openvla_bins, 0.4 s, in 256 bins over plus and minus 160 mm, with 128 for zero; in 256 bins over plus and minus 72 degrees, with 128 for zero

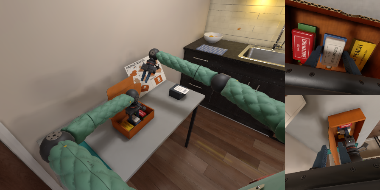R 13 -112 1113, -37 92 12, 75 37 -55, 29. L -59 170 1062, 4 79 61, -67 47 -57, 56. Base. Camera 816, -4 -79 -61

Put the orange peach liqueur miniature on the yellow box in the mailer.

128 128 128 128 128 128 67 127 97 99 129 128 128 137 128 128 128
